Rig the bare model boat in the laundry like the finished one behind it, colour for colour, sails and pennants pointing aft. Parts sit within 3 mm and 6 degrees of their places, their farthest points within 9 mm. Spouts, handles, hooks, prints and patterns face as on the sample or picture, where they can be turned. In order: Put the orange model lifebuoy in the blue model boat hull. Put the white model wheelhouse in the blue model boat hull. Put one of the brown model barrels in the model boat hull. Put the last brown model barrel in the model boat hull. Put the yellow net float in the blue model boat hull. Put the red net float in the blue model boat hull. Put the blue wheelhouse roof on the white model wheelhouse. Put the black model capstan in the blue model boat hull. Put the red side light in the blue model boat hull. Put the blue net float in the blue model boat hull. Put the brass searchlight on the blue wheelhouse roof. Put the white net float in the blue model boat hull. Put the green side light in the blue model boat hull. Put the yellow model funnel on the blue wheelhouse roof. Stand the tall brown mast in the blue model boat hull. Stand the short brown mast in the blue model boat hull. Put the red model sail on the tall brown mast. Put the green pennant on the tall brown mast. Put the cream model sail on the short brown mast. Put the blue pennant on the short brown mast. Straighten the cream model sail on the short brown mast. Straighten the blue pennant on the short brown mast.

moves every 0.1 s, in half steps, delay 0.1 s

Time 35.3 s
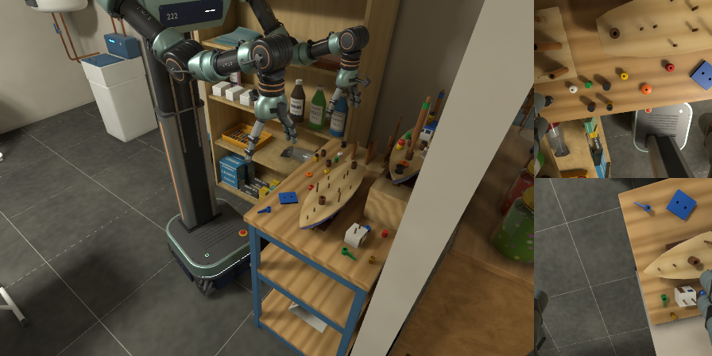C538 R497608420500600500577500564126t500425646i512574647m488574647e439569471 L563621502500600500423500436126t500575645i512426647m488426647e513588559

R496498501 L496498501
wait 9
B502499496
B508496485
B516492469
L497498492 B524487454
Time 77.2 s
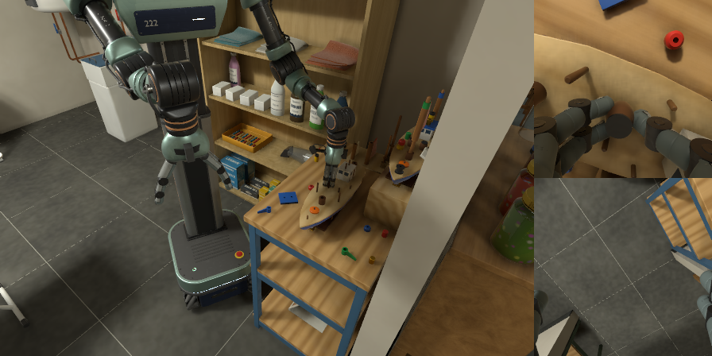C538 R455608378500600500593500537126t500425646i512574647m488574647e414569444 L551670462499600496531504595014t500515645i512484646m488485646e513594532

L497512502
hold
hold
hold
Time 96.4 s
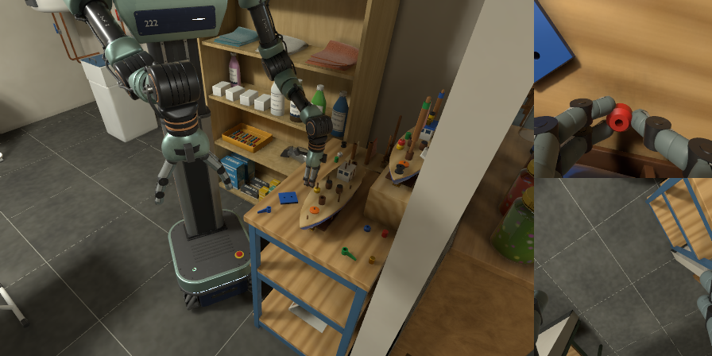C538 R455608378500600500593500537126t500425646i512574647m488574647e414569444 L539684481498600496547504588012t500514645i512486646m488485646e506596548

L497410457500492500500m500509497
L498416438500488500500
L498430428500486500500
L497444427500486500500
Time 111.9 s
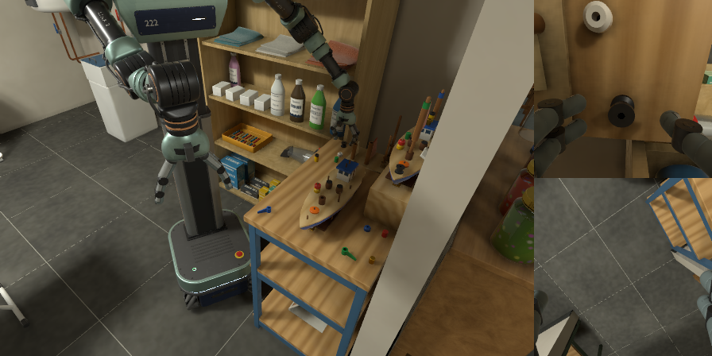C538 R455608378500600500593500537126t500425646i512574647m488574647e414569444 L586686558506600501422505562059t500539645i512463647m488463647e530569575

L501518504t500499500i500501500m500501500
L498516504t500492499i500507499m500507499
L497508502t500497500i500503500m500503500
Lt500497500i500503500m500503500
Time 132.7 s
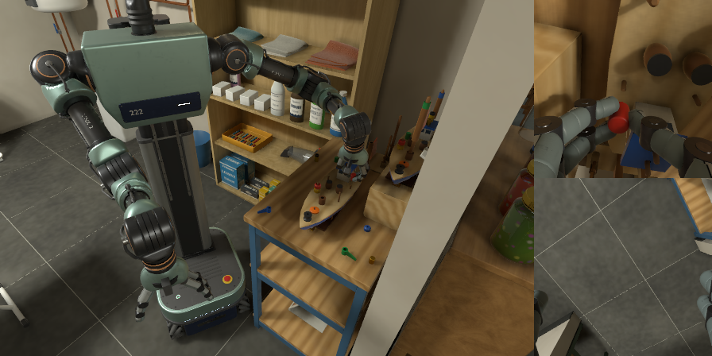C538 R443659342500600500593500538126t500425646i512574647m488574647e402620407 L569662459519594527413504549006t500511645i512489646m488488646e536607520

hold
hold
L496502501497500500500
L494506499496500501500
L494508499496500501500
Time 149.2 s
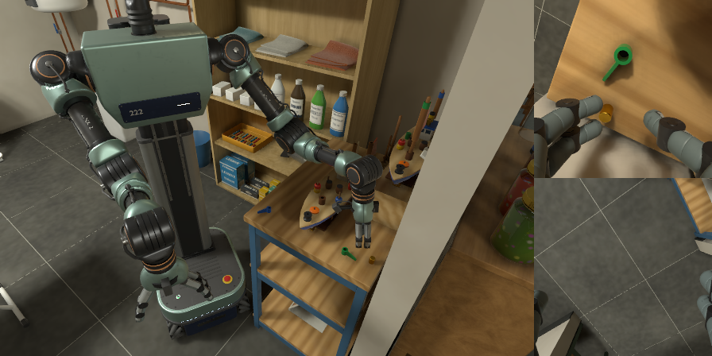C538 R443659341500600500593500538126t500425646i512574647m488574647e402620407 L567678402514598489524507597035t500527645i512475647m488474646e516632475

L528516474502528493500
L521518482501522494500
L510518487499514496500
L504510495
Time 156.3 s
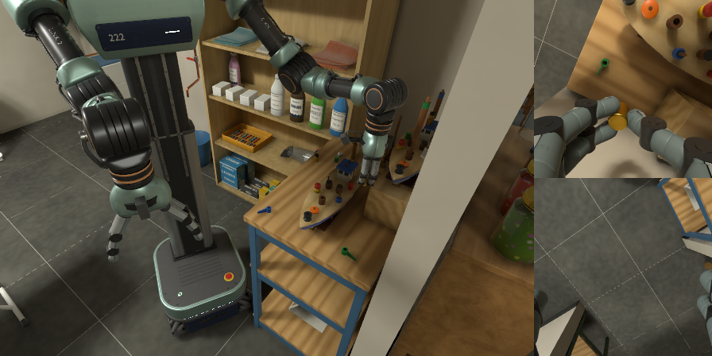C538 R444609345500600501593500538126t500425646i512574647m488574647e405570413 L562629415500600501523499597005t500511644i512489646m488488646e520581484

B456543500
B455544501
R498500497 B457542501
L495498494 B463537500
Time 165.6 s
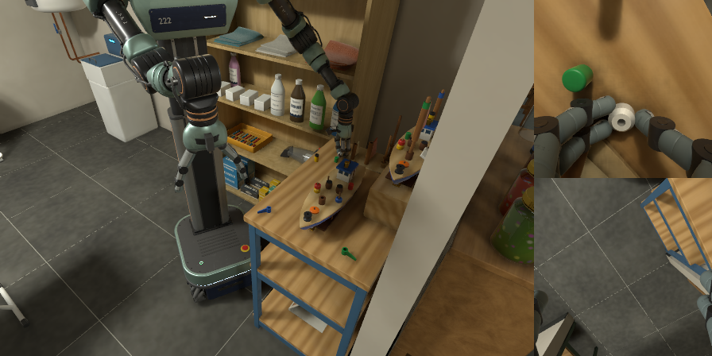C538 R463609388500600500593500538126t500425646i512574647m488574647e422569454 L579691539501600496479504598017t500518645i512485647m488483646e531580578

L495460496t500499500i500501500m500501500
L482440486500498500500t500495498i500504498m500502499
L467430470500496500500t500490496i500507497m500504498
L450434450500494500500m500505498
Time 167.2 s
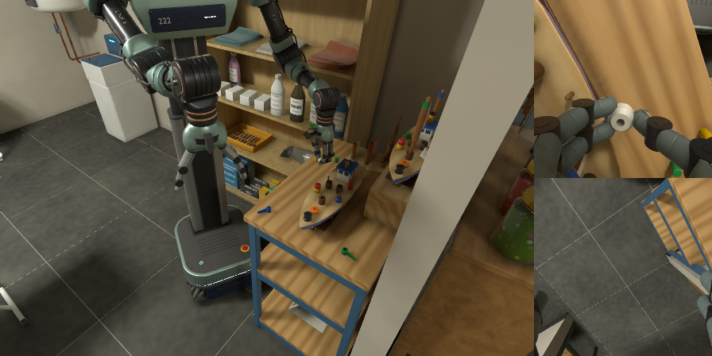C538 R463609388500600500593500538126t500425646i512574647m488574647e422569454 L546663485502600497458504591012t500516645i512487646m488486646e516595560

L521474394500490500500
L524478399499490498500
L524478399499490498500
L524480405499492498500
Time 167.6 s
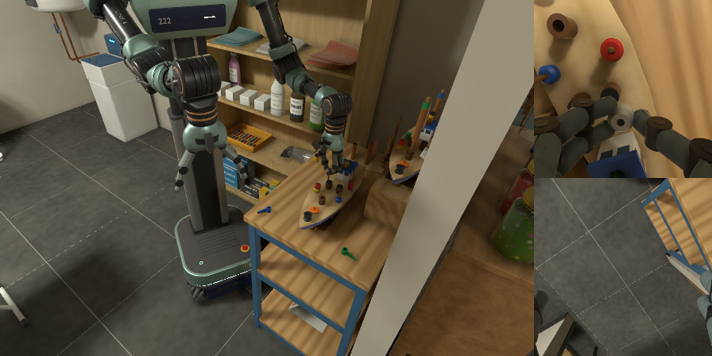C538 R463609388500600500593500538126t500425646i512574647m488574647e422569454 L550659463502600497452504588012t500516645i512487646m488486646e515596536

L522486419500494500500t500491496m500507497
L516498441499494498500
L508506464499496498500
L501504484i500509497m500506498
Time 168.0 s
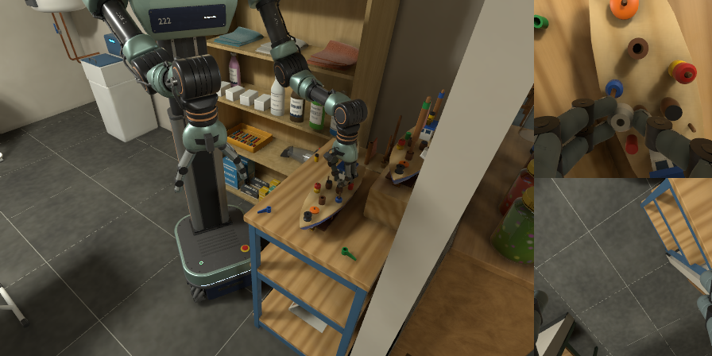C538 R463609388500600500593500538126t500425646i512574647m488574647e422570454 L555656446502600497448503585012t500516645i512487646m488486646e516591517

L499498498t500494498i500506498m500503499
hold
hold
hold
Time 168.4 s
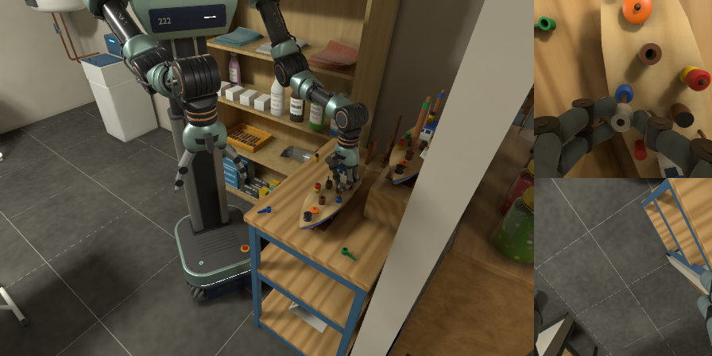C538 R463608388500600500593500538126t500425646i512574647m488574647e422570454 L555658443502600497447504584012t500516645i512487646m488486646e516590515

hold
L500498503
hold
L500498503
hold
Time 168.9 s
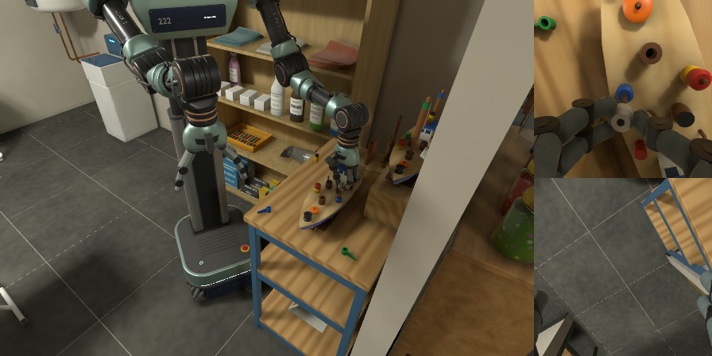C538 R463609388500600500593500538126t500425646i512574647m488574647e422570454 L556658443502600497447504584012t500516645i512487646m488486646e517590515

hold
hold
L496504501
L496510501
L496514501498500501500
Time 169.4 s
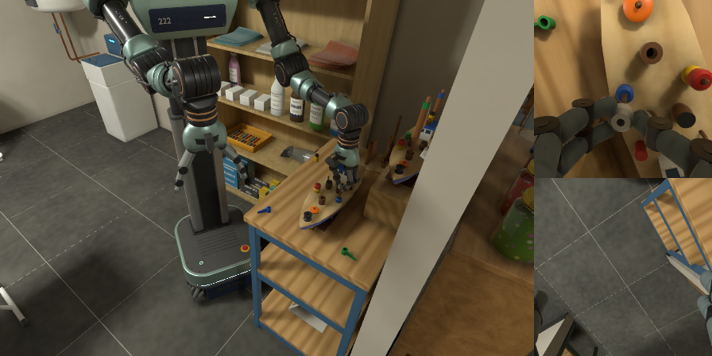C538 R463609388500600500593500538126t500425646i512574647m488574647e422570454 L556659443502600497447504584012t500516645i512487646m488486646e517590515

L496514501
L497516502
L497516502
L497520502
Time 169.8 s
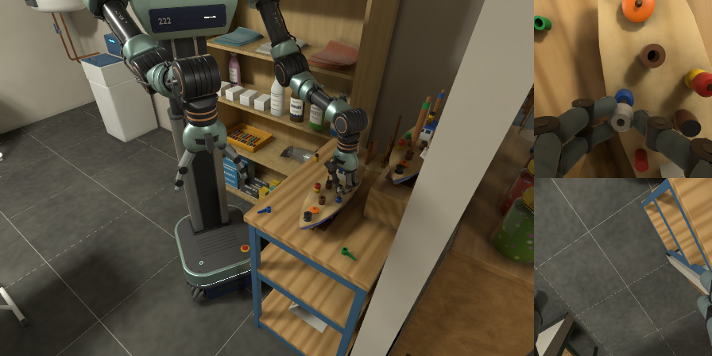C538 R463609388500600500593500538126t500425646i512574647m488574647e422570454 L555663443502600496447504584012t500516645i512487646m488486646e516589514

L497520502
L497522502
L497520502
hold
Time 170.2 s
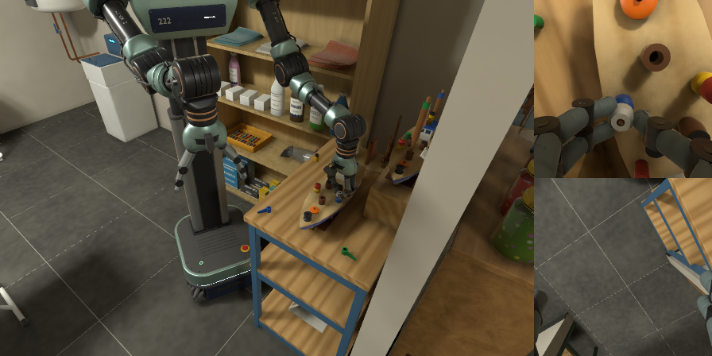C538 R463609388500600500593500538126t500425646i512574647m488574647e422570454 L555668443502600496447504584012t500516645i512487646m488486646e516589513

L498502501
hold
Lt500493498i500507498m500505499
Lt500491497i500508497m500506498
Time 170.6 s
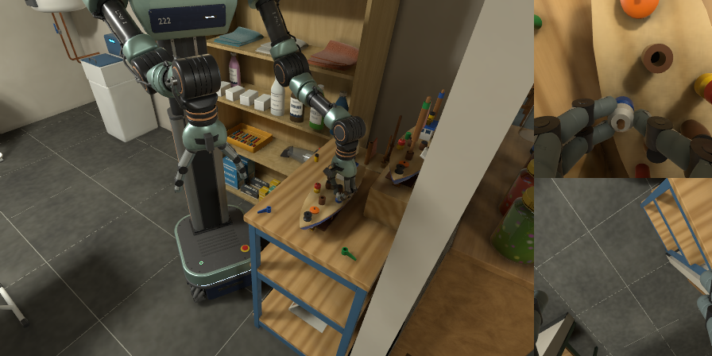C538 R462608388500600500593500538126t500425646i512574647m488574647e422570454 L555668443502600496447504584012t500516645i512487646m488486646e516589512

hold
Lt500490496
Li500508497
L497498502t500493498i500506498m500505499
Lt500498499i500502499m500502499
L498496501t500501500i500499500m500499500
Lt500502500i500498500m500498500
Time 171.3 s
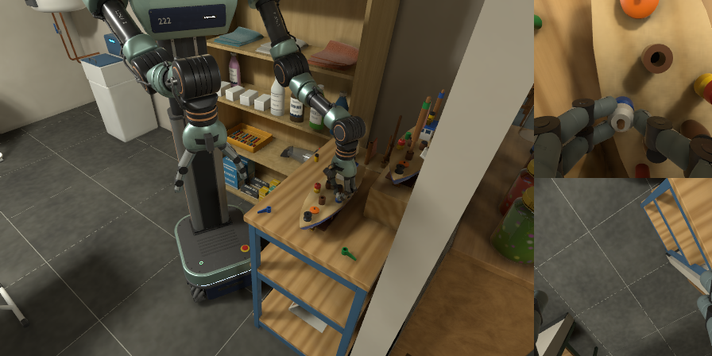C538 R463609388500600500593500538126t500425646i512574647m488574647e422570454 L555668443502600496447504584012t500516645i512487646m488486646e516589512

Lt500503500i500497500m500497500
Lt500504500i500496500m500496500
L498494501t500509500i500489500m500490500
L497478502
L494460509
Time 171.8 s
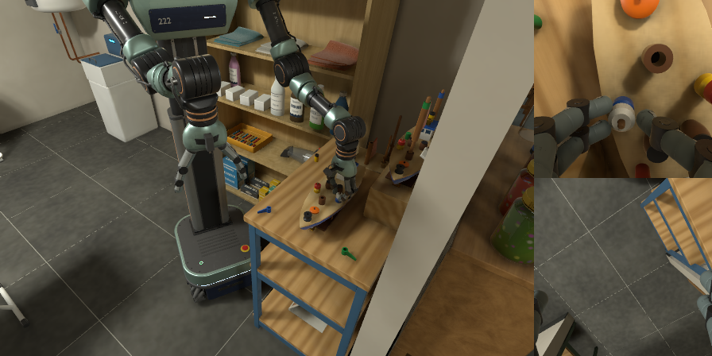C538 R463609388500600500593500538126t500425646i512574647m488574647e422570454 L555668443502600496447504584023t500522645i512481646m488481646e516589512

L487454532500498500500
L476458561500496500500
L465476586500496500500
L460498600500496500500
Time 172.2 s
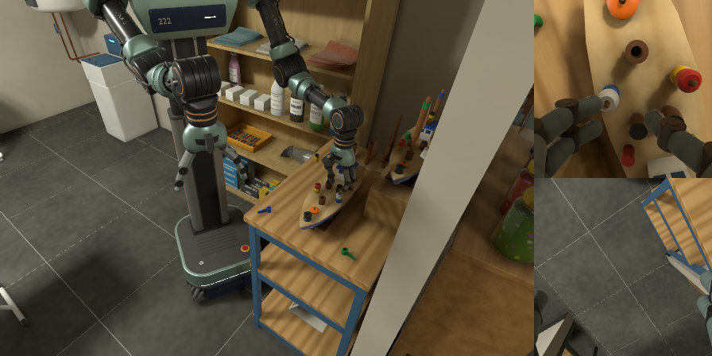C538 R463609388500600500593500538126t500425646i512574647m488574647e422570454 L554661447502600496446504584035t500527645i512474646m488475646e515593522

L459514606501494502500
L462520606501494502500
L471522604500494500500
L480524607500494500500
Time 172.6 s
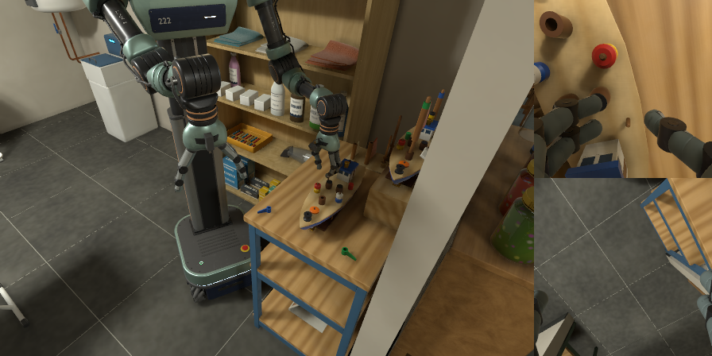C538 R463608389500600500593500538126t500425646i512574647m488574647e422569454 L545662470502600496442504582036t500527645i512474646m488474646e512598545

L498524607500494500500
L514526605501494502500
L530526603501494502500
L543524598500494500500
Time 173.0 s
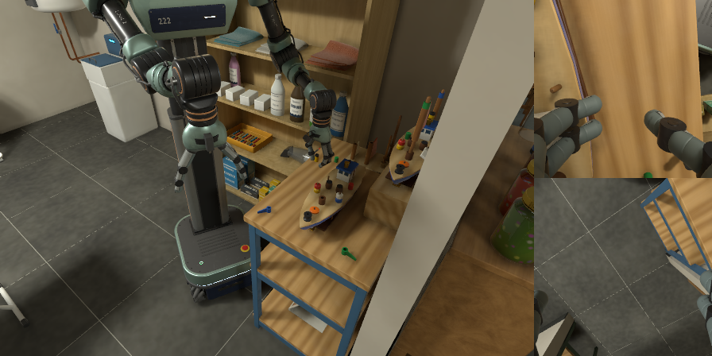C538 R462609388500600500593500538126t500425646i512574647m488574647e422569454 L544667492502600496439504579036t500527645i512474646m488474646e515593567

L557524592502494499500
L565522584
L569522578500496500500
L570524577500494500500
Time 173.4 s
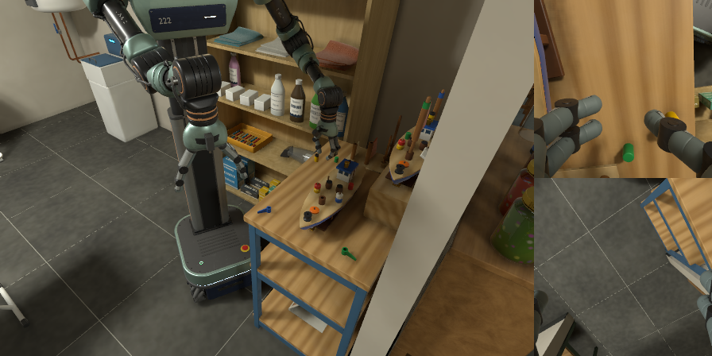C538 R463608389500600500593500538126t500425646i512574647m488574647e422569454 L554672509502600497436504577036t500527645i512474646m488474646e526582580

L562528569
L553534560500496500500
L532534539
L514528519
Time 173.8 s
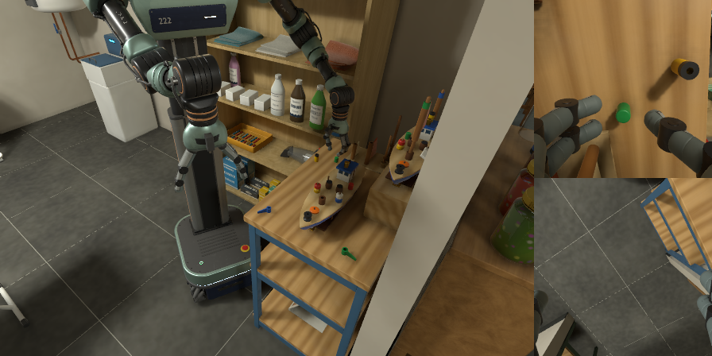C538 R463608388500600500593500538126t500425646i512574647m488574647e422569454 L570679526502600497433503575036t500527645i512474646m488474646e532576583

L503516508
L500504503
hold
hold
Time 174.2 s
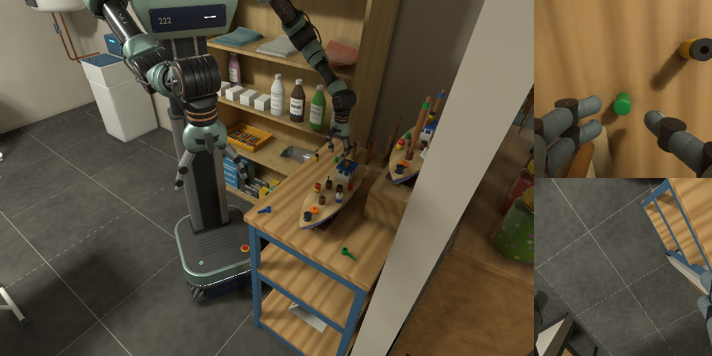C538 R463609388500600500593500538126t500425646i512574647m488574647e422569454 L572684528502600497433504574036t500527645i512474646m488474646e531578581

L498508501t500496500i500504500m500503500
L498518501500500497500t500495500i500505500m500504500
L496520501
L496518501t500495500i500505500m500504500
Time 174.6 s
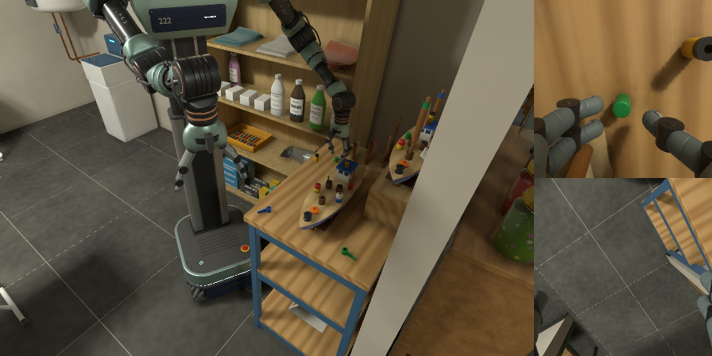C538 R463609388500600500593500538126t500425646i512574647m488574647e422569454 L572686528502600497433504574031t500524645i512476646m488476646e530580580

L497518500t500496500i500505500m500504500
L498516501t500496500i500505500m500504500
L497508500t500496500i500505500m500504500
Lt500496500i500505500m500504500
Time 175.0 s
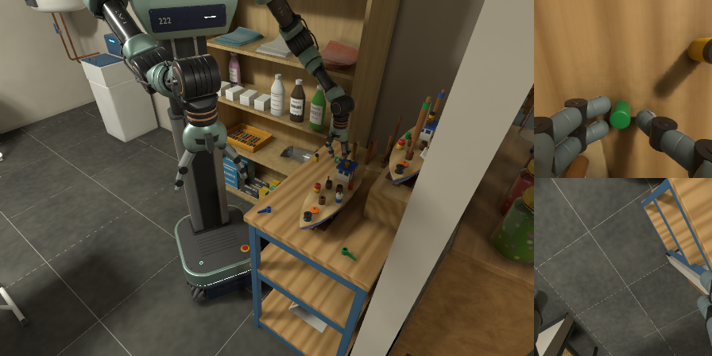C538 R463609388500600500593500538126t500425646i512574647m488574647e422569454 L572690528503600497433504574021t500519645i512482647m488481646e528583577

Lt500496500i500505500m500504500
L497498502t500496500i500505500m500504500
Lt500496500i500505500m500504500
L498494501t500496500i500505500m500504500
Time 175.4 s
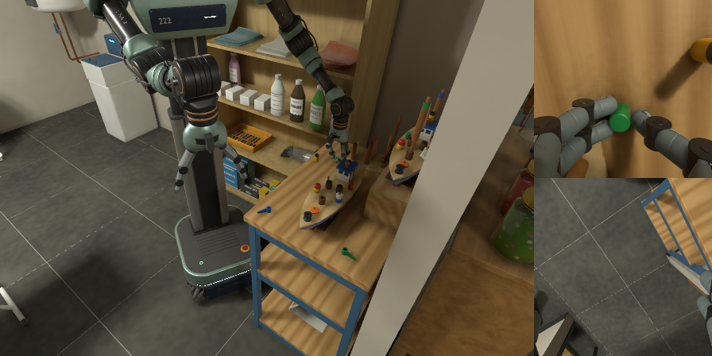C538 R463609388500600500593500538126t500425646i512574647m488574647e422569454 L572690528503600497433504574011t500515645i512487647m488485646e528583577

L499478498t500498499i500502499m500501500
L495458494t500491496i500507497m500506498
L488438474t500485492i500511494m500511495
L480426453t500483491i500513494m500513494
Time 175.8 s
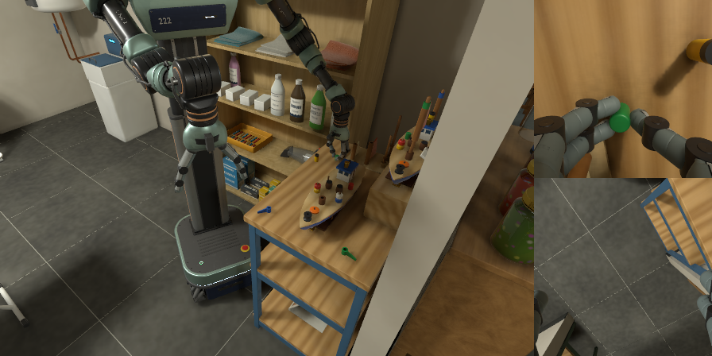C538 R463609388500600500593500538126t500425646i512574647m488574647e422569454 L572687528503600497433504574008t500513645i512490647m488486647e529581579

L471428432t500484492m500513494
L466434418m500513495
L463440408t500485493
L462444403
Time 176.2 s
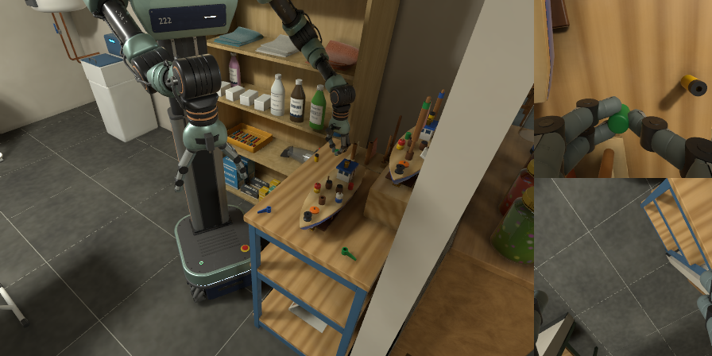C538 R463609389500600500593500538126t500425646i512574647m488574647e422569454 L567672515503600497433504574005t500511644i512490646m488487646e532578580

L462448406
L462448403
L461450402
L461460404
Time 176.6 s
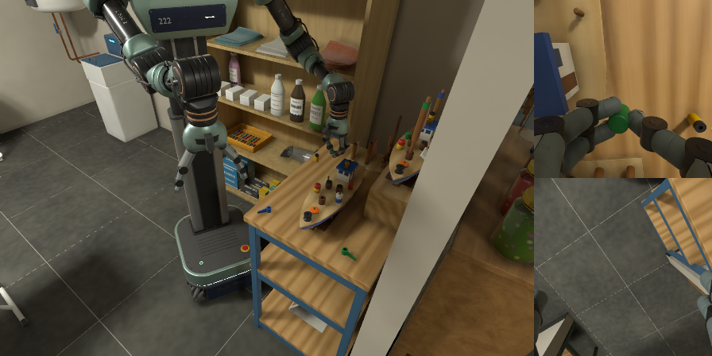C538 R463609388500600500593500538126t500425646i512574647m488574647e422569454 L560663497503600497433504574005t500511644i512490646m488487646e528587568

L465486414
L470514427
L482532459
L490534483
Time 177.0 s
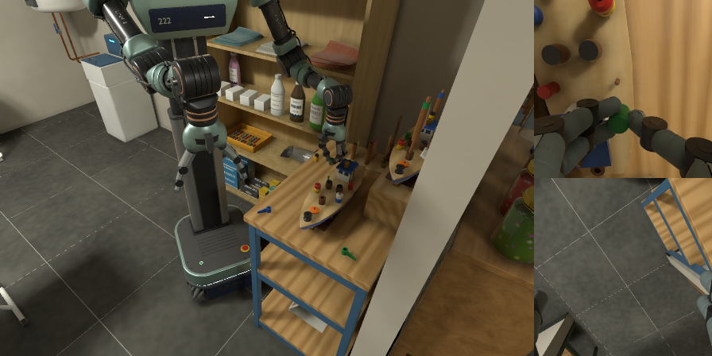C538 R463609388500600500593500538126t500425646i512574647m488574647e422569454 L552658476503600497433504574005t500511644i512490646m488487646e519595550

L497520500
hold
hold
hold
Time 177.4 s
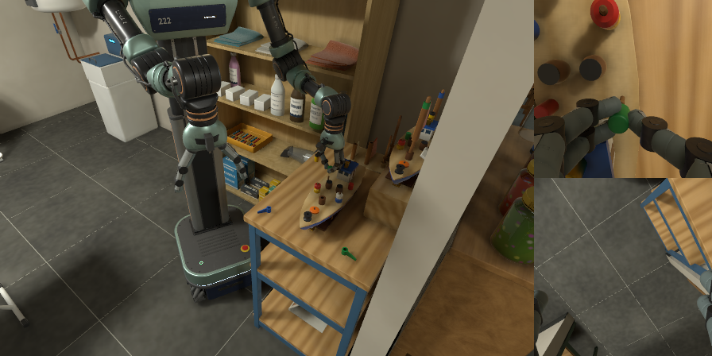C538 R463608388500600500593500538126t500425646i512574647m488574647e422570454 L552663473503600497433504574005t500511644i512490646m488487646e516596547

L496502501499500498500
L494508499499500496500
L494510499498500494500
L496508501
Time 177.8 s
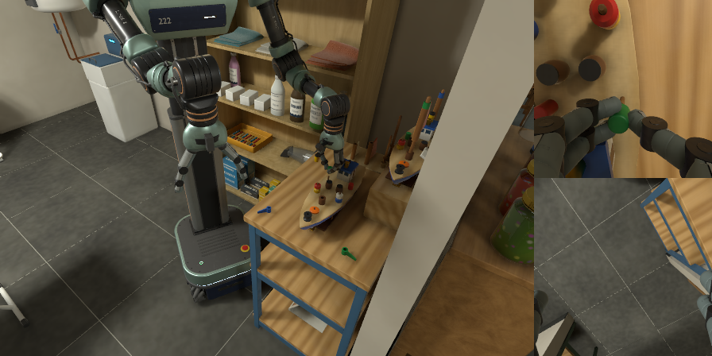C538 R463609388500600500593500538126t500425646i512574647m488574647e422569454 L551664473504600497433505574005t500511644i512490646m488487646e515597547

L497508502499498496500
L496510501
L496516501499500498500
L497522502
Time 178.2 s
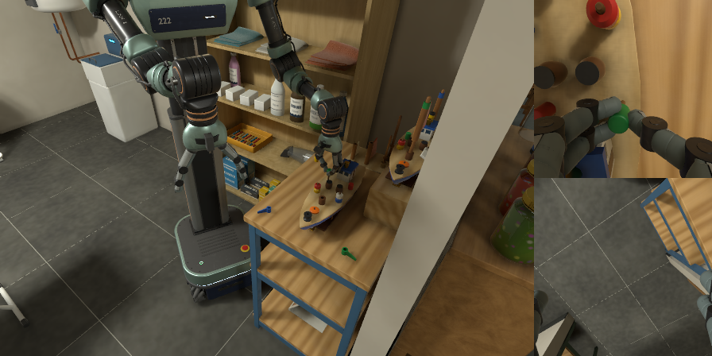C538 R463608388500600500593500538126t500425646i512574647m488574647e422569454 L551667473507600496433507574005t500511644i512490646m488487646e513597547

L497528502
L497528500t500485494m500514494
L497520500
hold
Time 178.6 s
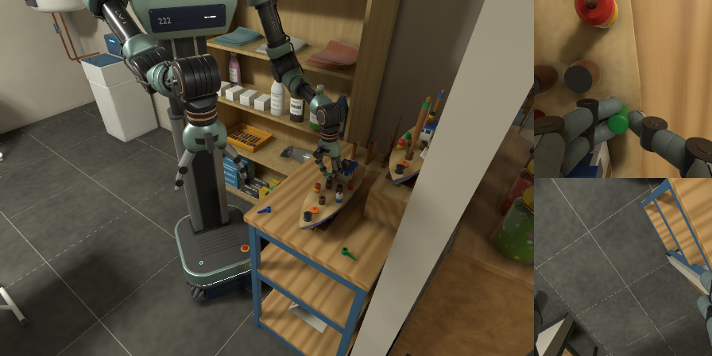C538 R463608389500600500593500538126t500425646i512574647m488574647e422569454 L551672473507600496433508574005t500511644i512491646m488487646e512598546

hold
hold
L496504501t500492497i500506498m500507498
L496502501t500499500i500500501m500501500
L497500500t500501500i500498500m500499500
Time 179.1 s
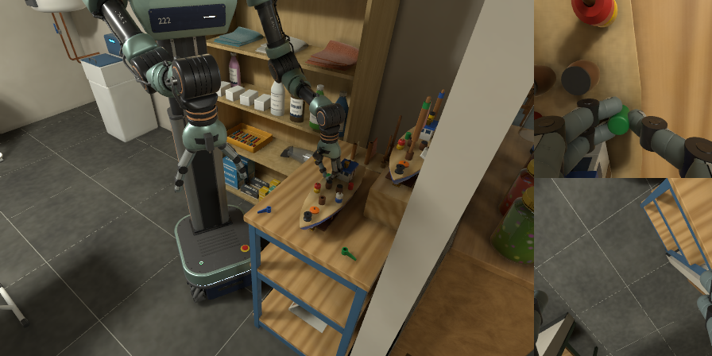C538 R462609389500600500593500538126t500425646i512574647m488574647e422569454 L551672473508600496433508574005t500511644i512491646m488487646e512598545

Lt500503500i500497500m500498500
Lt500504499i500496499m500497499
L497494502t500508500i500490500m500492500
L497478502t500513500i500487500m500486500
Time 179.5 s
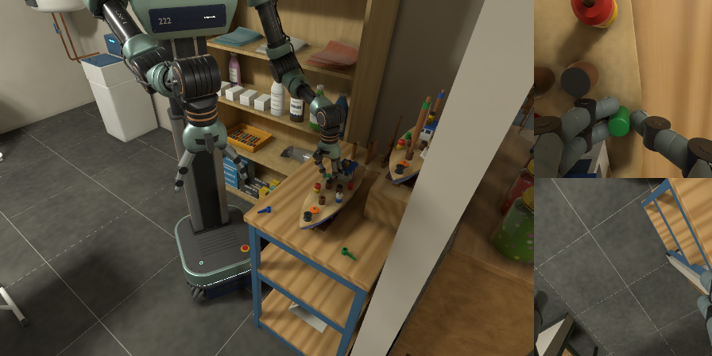C538 R463609388500600500593500538126t500425646i512574647m488574647e422569454 L551673473507600496433508574011t500515645i512488646m488485646e512598545

L498458504t500510501i500489501m500488501
L498438507m500495501
L498424514
L498424537500496500500t500501500i500498500
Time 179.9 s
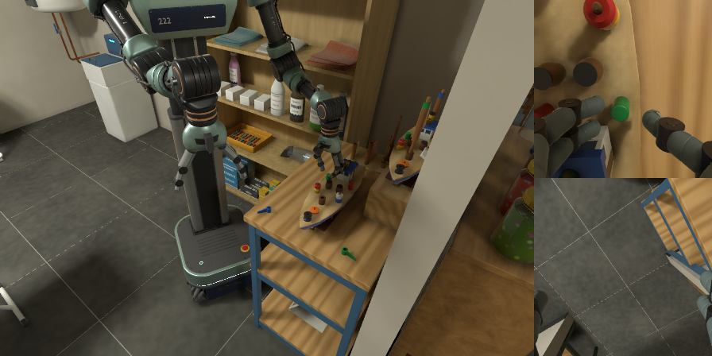C538 R462609388500600500593500538126t500425646i512574647m488574647e422569454 L551667473507600496433508574034t500525645i512476646m488473646e514597548

L498434564501494502500m500501500
L496476585500492503500
L496516595500492503500
L496540598501492504500
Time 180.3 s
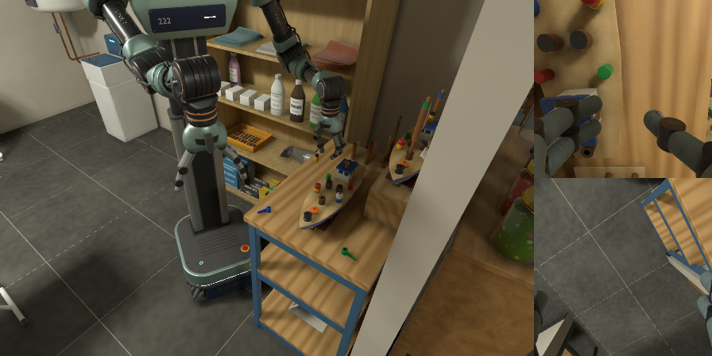C538 R463609388500600500593500538126t500425646i512574647m488574647e422569454 L551654485507600496430508571036t500527645i512474647m488473647e521592563

L496548595502492503500
L497550590501492502500
L496552591500492503500
L496552595500492503500
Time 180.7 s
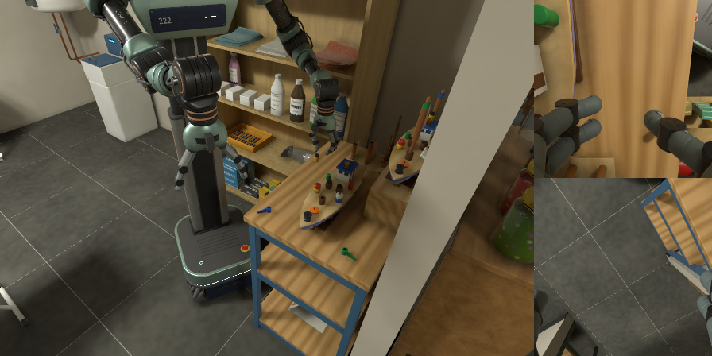C538 R463608389500600500593500538126t500425646i512574647m488574647e422569454 L550663504505600497426506567036t500527645i512474646m488474647e525583580

L497550590500492500500
L497548582500492500500
L496544568501494502500
L498536547
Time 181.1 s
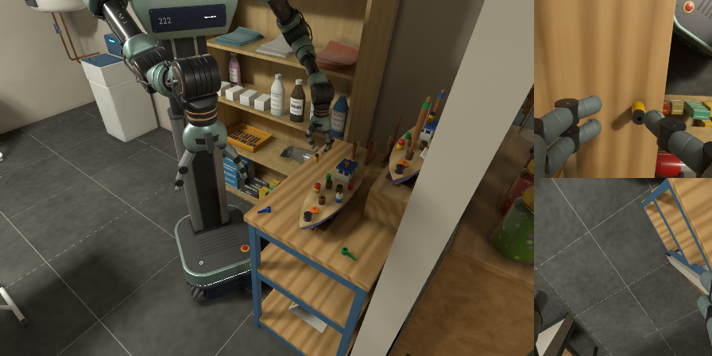C538 R463608389500600500593500538126t500425646i512574647m488574647e422569454 L550674523504600497422505563036t500527645i512474646m488474647e525576590

L496528528500498500500
L497514512
hold
hold
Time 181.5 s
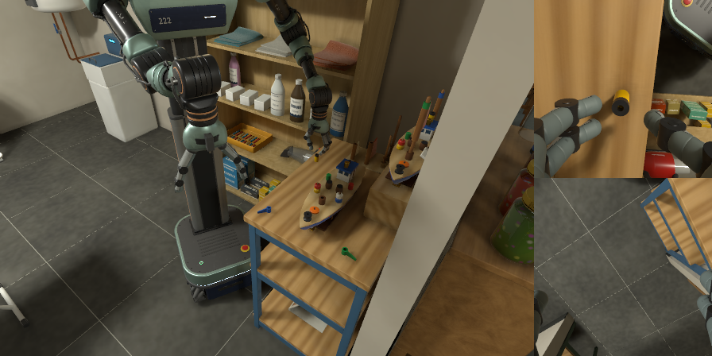C538 R463609388500600500593500538126t500425646i512574647m488574647e422569454 L550681530503600497421504561036t500527645i512474646m488474647e523576592

hold
L500508500t500496500i500505500m500506500
L499518498501500502500
L499522498t500496500m500506499
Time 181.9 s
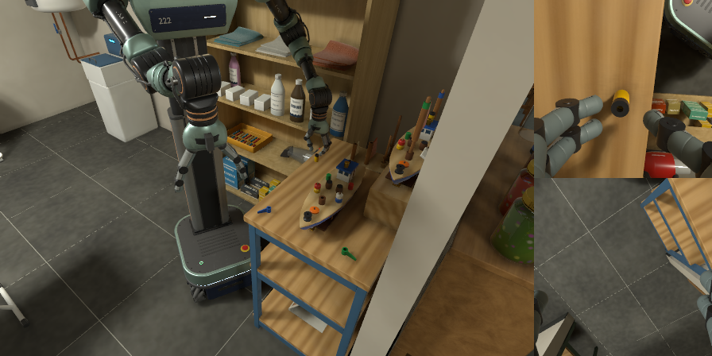C538 R463608388500600500593500538126t500425646i512574647m488574647e422569454 L550682530503600497421504561032t500525645i512476647m488476647e522577591

L499522498t500496500i500505500m500506499
L497520500t500496500i500505500m500506500
L497518500t500496500i500505500
L497512502t500496500i500505500m500504500
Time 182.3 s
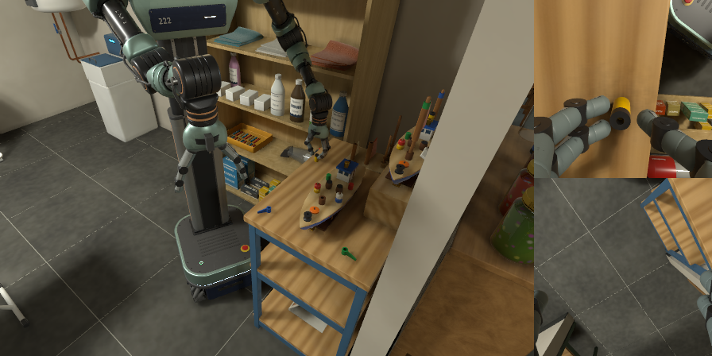C538 R463609388500600500593500538126t500425646i512574647m488574647e422569454 L550687530503600498421503561022t500521645i512481647m488482646e520581588

Lt500496500i500505500m500505500
Lt500496500i500505500m500505500
Lt500496500i500505500m500505500
Lt500496500i500505500m500505500
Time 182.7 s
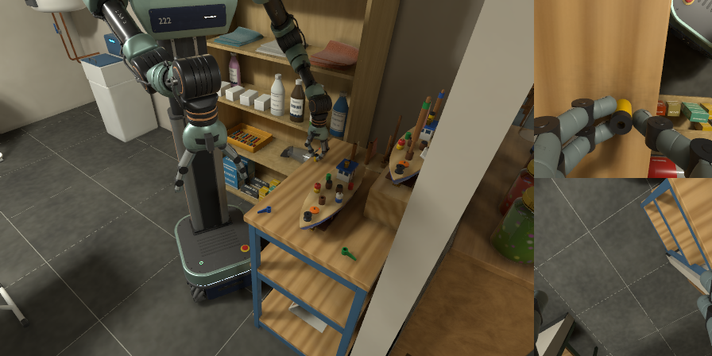C538 R463609388500600500593500538126t500425646i512574647m488574647e422569454 L550688530503600498421503561011t500516645i512487647m488488647e519582588

L497494500t500501500i500505500m500501500
L500480497t500497499i500502499m500503499
L503462490t500490496i500506497m500508497
L509446476t500483493i500510495m500512495
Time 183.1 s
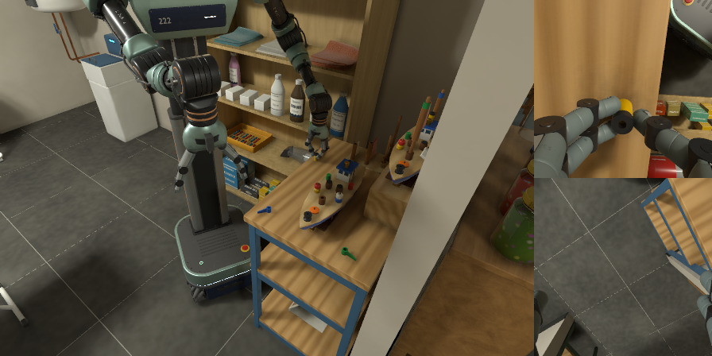C538 R463609388500600500593500538126t500425646i512574647m488574647e422569454 L550686529503600498421503561009t500515646i512490647m488489647e519581588

L516438458t500487494i500508496m500510495
L524434439t500488495i500509497
L528432427i500509496
L530434420m500510496
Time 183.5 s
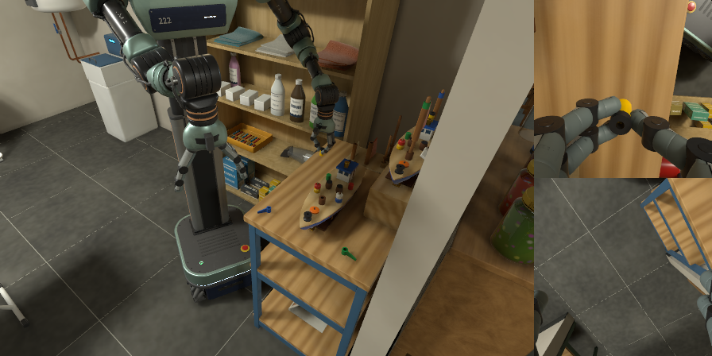C538 R463608389500600500593500538126t500425646i512574647m488574647e422569454 L554675521503600498421503561006t500513645i512490646m488490646e526578587

L530438420
L530438417
L530440420
L532438419
